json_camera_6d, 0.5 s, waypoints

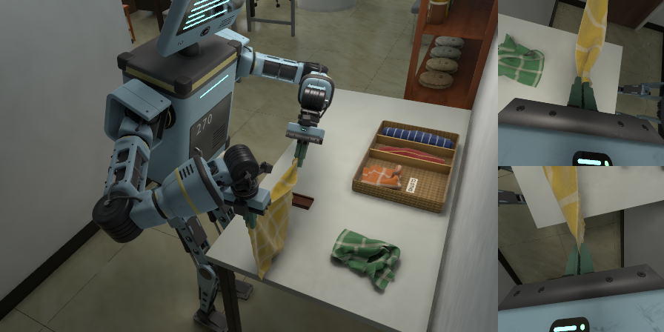R 5 150 1071, 11 74 66, 89 23 -40, 2. L 157 -9 1296, -23 97 5, -88 -23 42, 2. Base. Camera 1825, -7 -80 -60
{"right": {"position": [0.005, 0.150, 1.071], "rotation": [0.447, -0.632, 0.632, 0.887, 0.226, -0.402], "gripper": 0.002}, "left": {"position": [0.157, -0.009, 1.296], "rotation": [-0.416, -0.048, -0.908, -0.881, -0.227, 0.415], "gripper": 0.002}, "base": [0.000, 0.000, 0.000]}

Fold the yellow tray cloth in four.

{"right": {"position": [0.004, 0.162, 1.075], "rotation": [0.449, -0.632, 0.632, 0.886, 0.227, -0.403], "gripper": 0.000}, "left": {"position": [0.156, 0.009, 1.305], "rotation": [-0.418, -0.048, -0.907, -0.882, -0.220, 0.418], "gripper": 0.000}, "base": [0.000, 0.001, 0.000]}
